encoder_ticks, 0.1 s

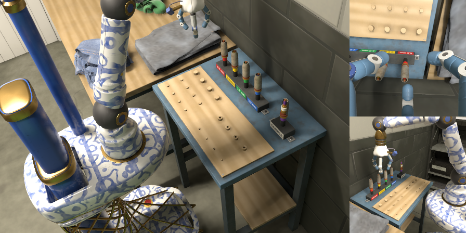R joints -24 20 4 85 -1 76 -36, 480 213 259, 0 0 -100, 44 90 1, 60, tips 0 -38 147, 33 19 146, -33 19 147. Torso joints 499. Base. Camera 1 -877 1101, 19 65 -74, 89 -43 -14
1775,2270,2092,3010,2034,2908,1636,60,0,-38,147,33,19,146,-33,19,147,499,0,0,2048

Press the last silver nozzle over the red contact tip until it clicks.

1775,2267,2092,3017,2035,2910,1638,60,0,-38,147,34,19,146,-33,19,147,499,0,0,2048
